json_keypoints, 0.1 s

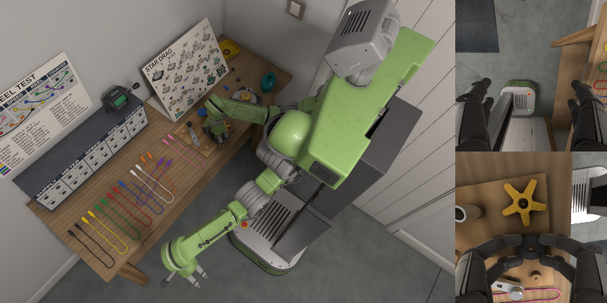R 441 45 16, 0 0 -100, -99 11 0, 24, tips 19 -20 130, 18 20 130, -18 20 130, -18 -21 130. L 150 567 152, 1 -1 -100, 100 0 1, 126, tips 18 74 147, 18 -74 147, -18 -74 147, -18 74 147. Base. Camera -26 639 1309, 26 -39 -88, -79 -62 4
{"right": {"points": [440.5, 44.5, 135.6, 462.3, 42.4, 15.6, 418.9, 47.2, 15.6], "thumb": [18.6, -20.2, 130.2], "index": [18.4, 19.5, 130.2], "middle": [-18.4, 19.7, 130.4], "ring": [-18.4, -20.6, 130.3]}, "left": {"points": [149.5, 567.3, 271.9, 223.5, 566.7, 152.5, 77.4, 566.5, 151.3], "thumb": [18.4, 74.0, 146.6], "index": [18.4, -74.1, 146.5], "middle": [-18.4, -74.1, 146.5], "ring": [-18.4, 74.1, 146.5]}, "base": [0.0, 0.0, 0.000]}

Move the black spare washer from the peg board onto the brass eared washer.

{"right": {"points": [440.6, 45.1, 138.9, 461.0, 43.2, 19.0, 420.2, 47.6, 18.9], "thumb": [18.6, -20.0, 128.9], "index": [18.4, 17.3, 128.7], "middle": [-18.4, 16.9, 128.6], "ring": [-18.4, -17.5, 128.5]}, "left": {"points": [149.8, 567.5, 271.9, 223.7, 566.9, 152.5, 77.6, 566.7, 151.3]}}
